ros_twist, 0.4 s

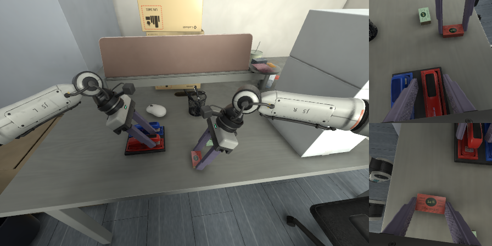R 456 -81 17, 1 41 -91, 100 -1 0, 61. L 534 85 51, 3 -51 -86, -100 -5 0, 56. Base. Head -5 41. Camera 154 -7 449, 75 -6 -66, -8 -100 0

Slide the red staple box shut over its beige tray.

right_twist: {linear: {x: 0.001, y: -0.004, z: 0.043}, angular: {x: 0.00, y: 0.00, z: -0.04}}
right_gripper: {position: 0.060}
left_twist: {linear: {x: -0.006, y: 0.021, z: 0.035}, angular: {x: 0.00, y: 0.00, z: 0.00}}
left_gripper: {position: 0.056}
cmd_vel: {linear: {x: 0.000, y: 0.000}, angular: {z: 0.000}}
head: {pan: 0.00, tilt: 0.00}
